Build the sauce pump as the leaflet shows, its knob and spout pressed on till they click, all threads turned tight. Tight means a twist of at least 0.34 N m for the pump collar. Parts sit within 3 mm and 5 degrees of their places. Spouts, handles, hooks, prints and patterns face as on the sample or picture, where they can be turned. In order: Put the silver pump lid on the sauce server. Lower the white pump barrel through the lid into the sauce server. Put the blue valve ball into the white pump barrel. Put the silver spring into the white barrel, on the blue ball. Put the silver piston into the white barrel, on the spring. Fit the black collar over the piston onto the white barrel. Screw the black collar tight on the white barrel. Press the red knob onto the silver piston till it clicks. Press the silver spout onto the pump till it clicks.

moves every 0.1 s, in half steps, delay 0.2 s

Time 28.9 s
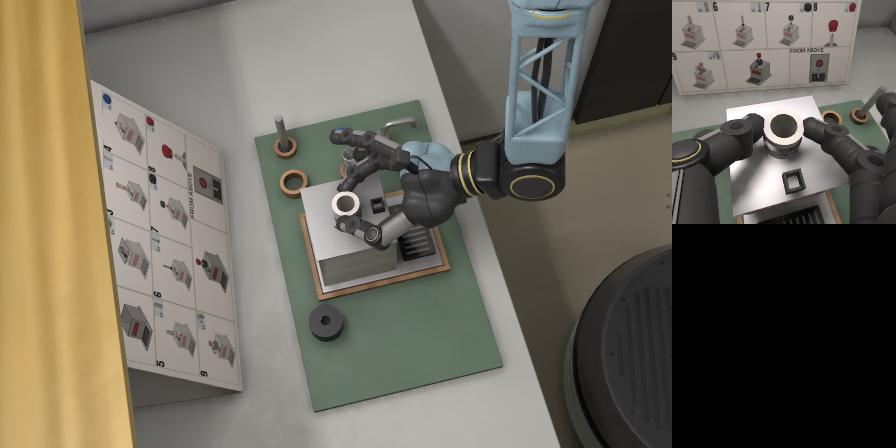C565 R484785388414551506505497600032t500471675i530595676m500526677r470595676e547634392

hold
hold
R500502500500500498500t500509498m500486496
R500500500499500496500t500501500m500499500
Rt500499500m500501500
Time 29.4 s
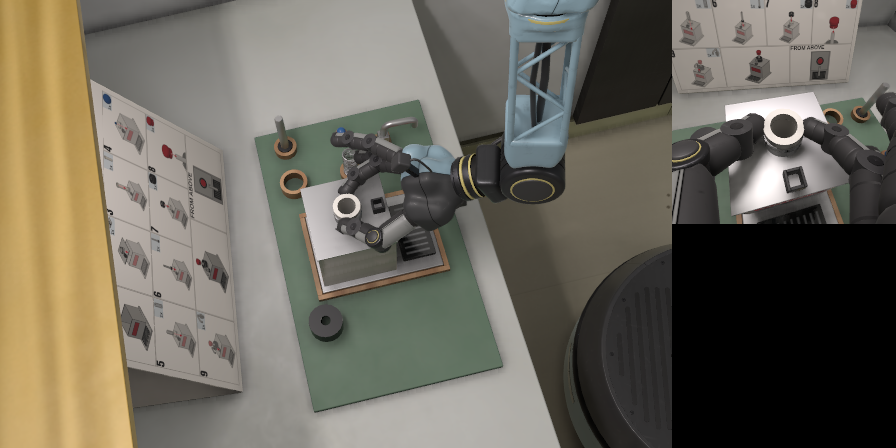C565 R484786388414551506505497600032t500471675i530595676m500526677r470595676e546635392

hold
Rt500499500
Rt500499500m500501500
R498498500t500495500i500502499m500505500r500502499
R498492500t500493500i500515492m500507500r500514492
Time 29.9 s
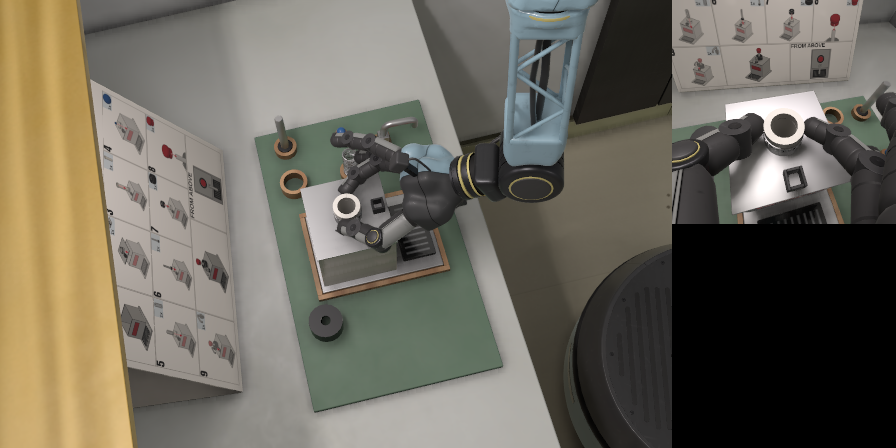C565 R484786388415552506505498600037t500469675i530595676m500529678r470595676e547634392

R500486500t500493500i500522487r500520489
R502476502t500497500i500522486r500518490
R500458510502498498500r500513491
R498444523501496496500i500508493r500512491
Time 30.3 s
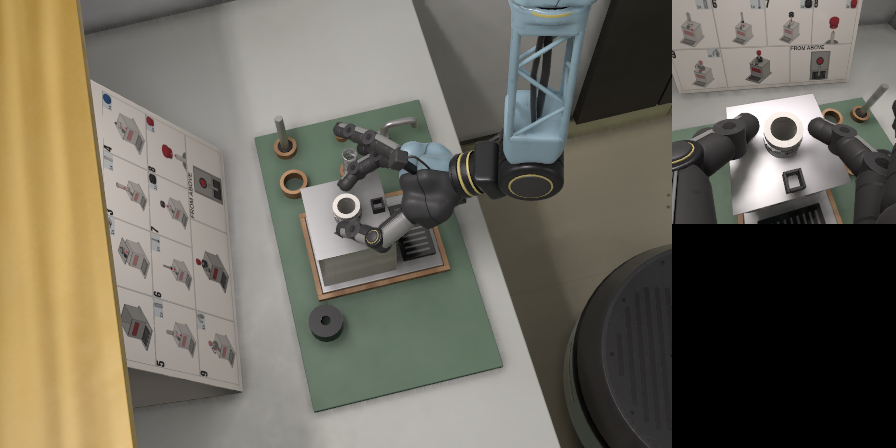C565 R484784388415552506505498600049t500462675i530612668m500535678r470609668e547633392

R497456545500494492500i500505495
R495482570500492490500i500504496r500507495
R491512587502490487500
R490534596501488485500i500505496e511510569
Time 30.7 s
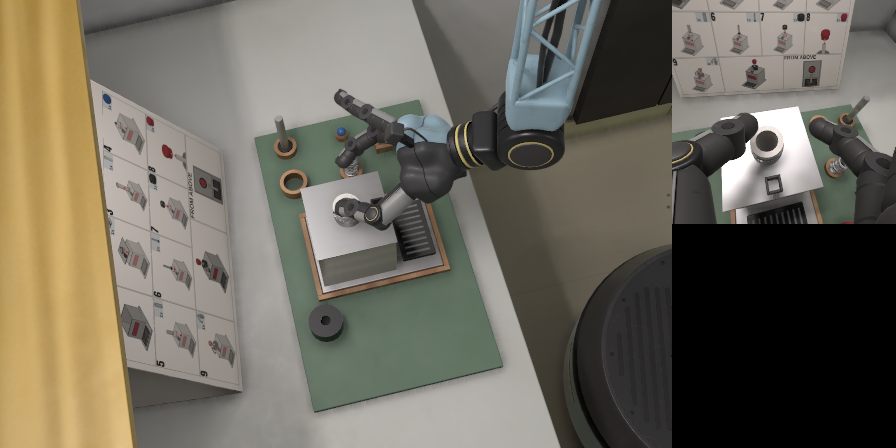C565 R484776394417556504502497600050t500462675i530619662m500536678r470623658e553623396

R492548595503488483500e506522570
R494554593503488483500i500505496r500502498e504530575
R493558591503488483500r500502498e504538575
R493562589503488485500
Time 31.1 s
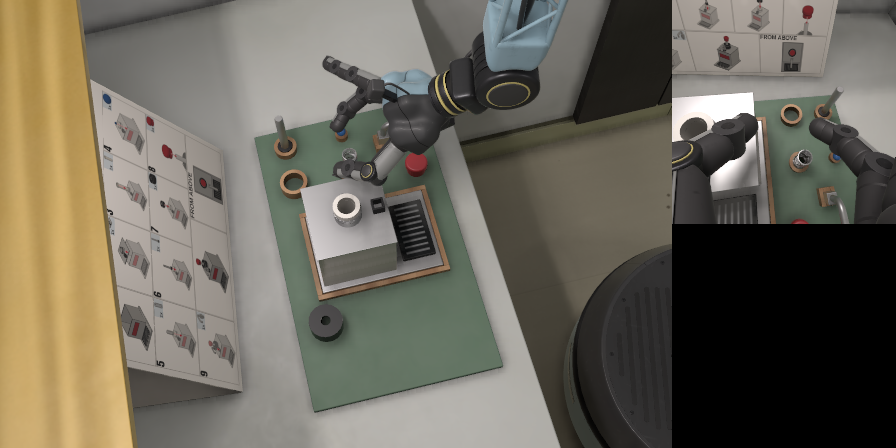C565 R482783413423564499494495600050t500462675i530622660m500536678r470623659e556624410

R494564585503488485500
R493566579503490485500
R495572566504492487500r500503497
R497574549504492489500
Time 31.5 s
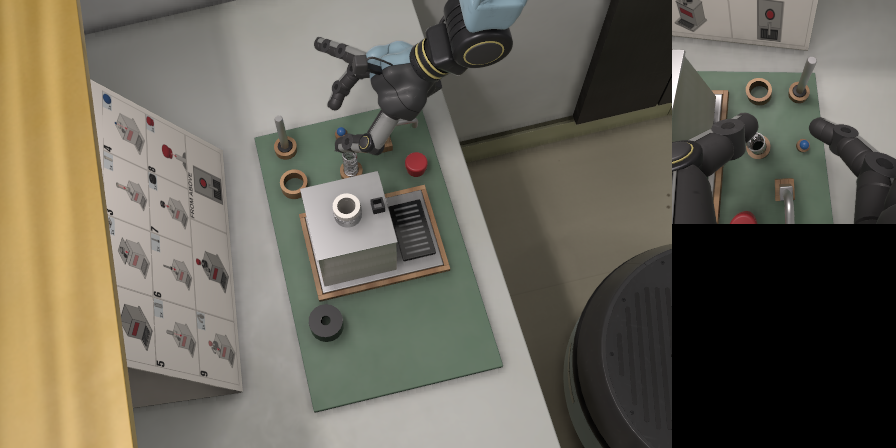C565 R481796431431572494485494599050t500462675i530624657m500536678r470623659e557633425

R499558525e490550520
R500538510502498498500
R500518500
hold
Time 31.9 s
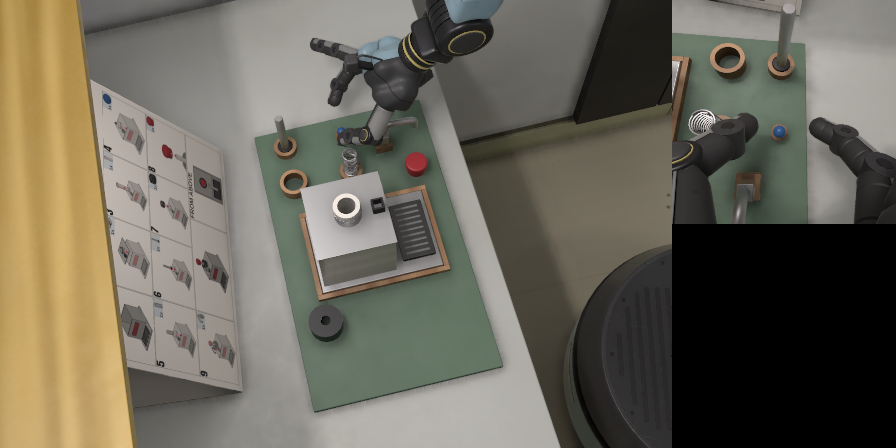C565 R480810439436576492480493598050t500462675i530625657m500536678r470622659e557645436

hold
hold
R500506498t500501500m500499500r500502498
R500512500t500504500m500496500
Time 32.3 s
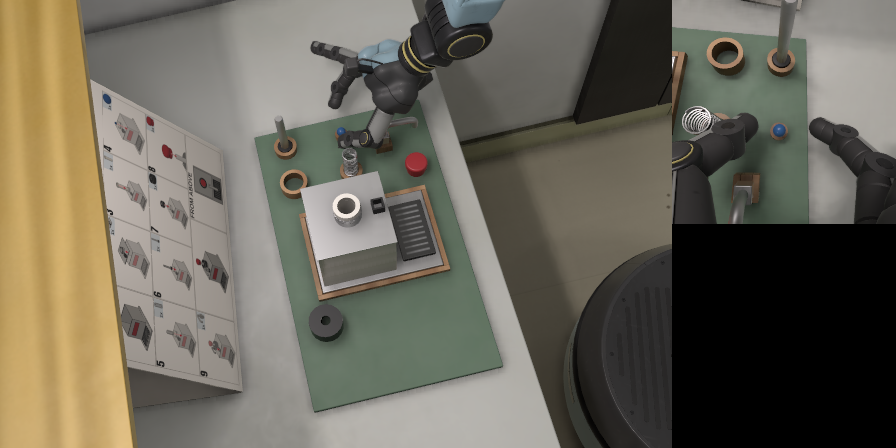C565 R480811440436576492480493598050t500462675i530625657m500536678r470622659e556647435

R500522500t500508500m500492500
R500526500t500511500m500489500r500503497
R502524498t500501500m500498500r500503497
R500516500t500507498i500497502m500489497r500501499
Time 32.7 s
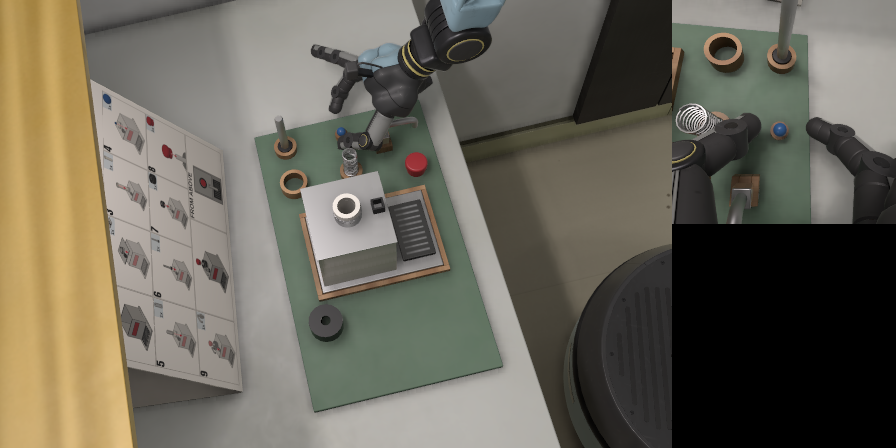C565 R480814439436577492480493598041t500467675i530625657m500531678r470621660e555649435

Rt500501500i500500499m500499500r500504497
Rt500504501i500501499m500497501
Rm500500502
Rt500503501
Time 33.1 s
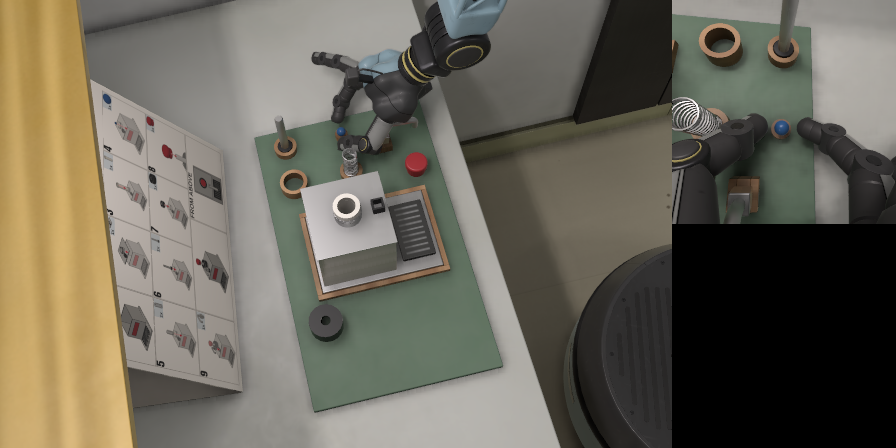C565 R480817439436576492480493598028t500472675i530623658m500524677r470622660e554653436

Rt500504499i500495504m500493498r500496503
R500504500t500503500i500500501m500497500r500500499
R500506500t500505500m500495500r500501499
hold
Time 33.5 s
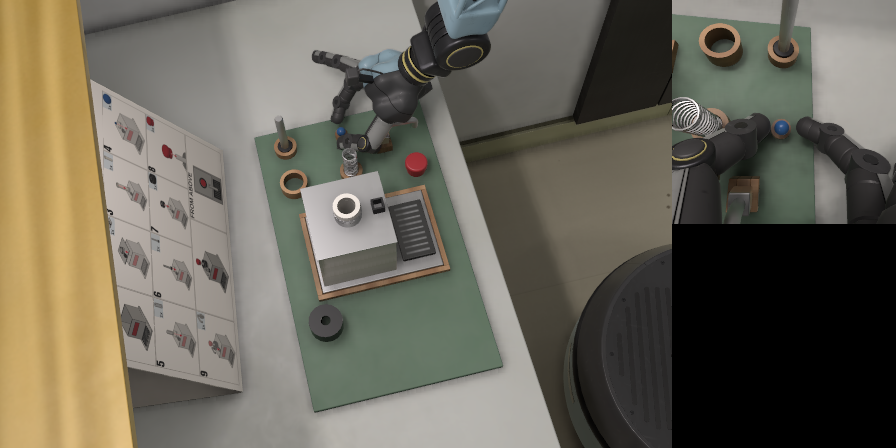C565 R480817439436576492480493598023t500475676i530623658m500521677r470622659e554653436

Rt500505500m500496500
Rt500501500m500495500
Rt500499500
R500500500t500501500m500499500
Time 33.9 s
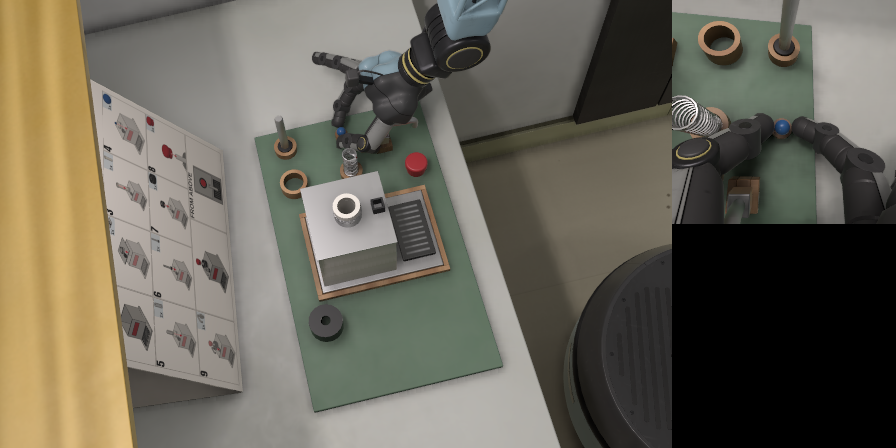C565 R480818439436576492480493598016t500478676i530624657m500517678r470625657e554653436

Rt500505498i500498502m500497498r500498502
R500498500i500495505r500494506
R500486500i500493506m500497499r500493506
R502468500t500504499i500492506r500492506
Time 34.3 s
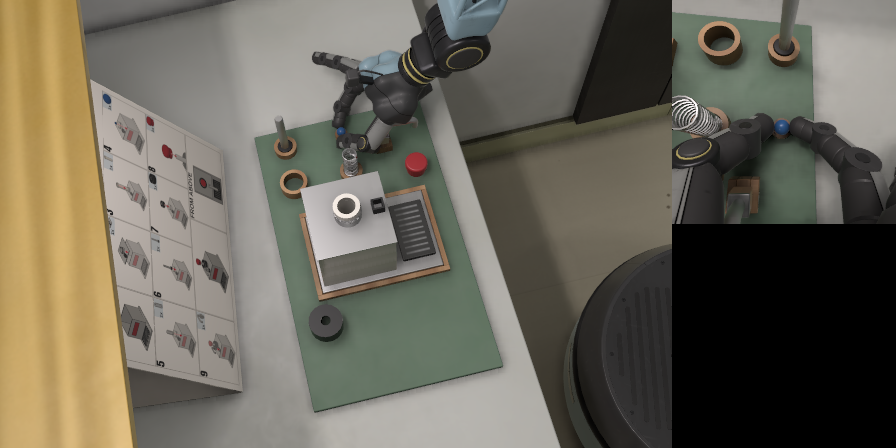C565 R480818439436576492480493598013t500479676i530624658m500515678r470624657e554653436

R503440493498502502500i500496503e511446486
R501418484499506504500i500495503m500496499r500495504e513426473
R501404465498508509500t500502500i500495503r500495503e512418457
R504406448498512511500i500494504m500495498r500495504e510418445
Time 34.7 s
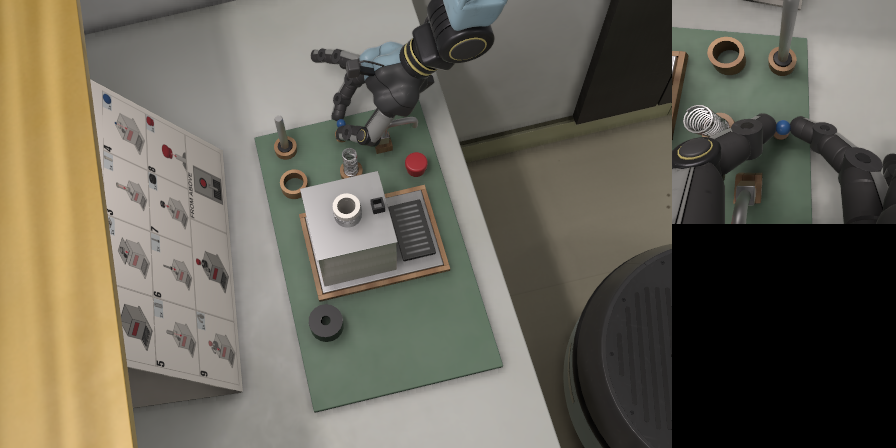C565 R480810439435576493481493598012t500480675i530616664m500516678r470615664e555648435

R507416431498512511500t500503499i500495504m500494498r500495503e505428432
R506424417498512513500t500504499i500494504m500493498r500494504e501436422
R508436407498512513500t500505498i500492505m500493497r500494504e495450413
R507446401498512513500m500492497r500492504e493458410
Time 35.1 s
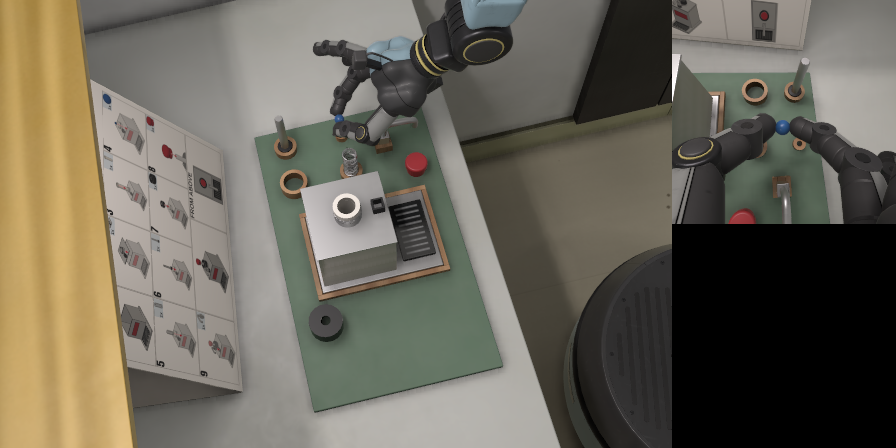C565 R481791428429571497489494599012t500480676i530610668m500515678r470610668e557631424

R508454396498512513500i500493504r500493504e490468408
R508462395498512513500t500506498i500493503r500494503e490476406
R508470396500512512500i500494503r500494503
R508480403500510510500i500495502r500495502
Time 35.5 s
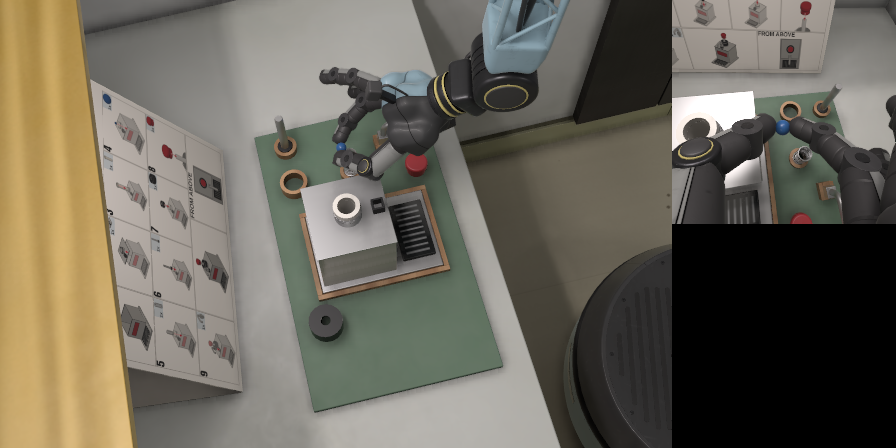C565 R483780407423564503498494600011t500480676i530602673m500515678r470601673e556622406

R505500424500508508500
R505518450t500505499m500493498
R502528477t500504499i500502499m500494498r500502499
R499524494t500502500i500507497m500496499r500507497
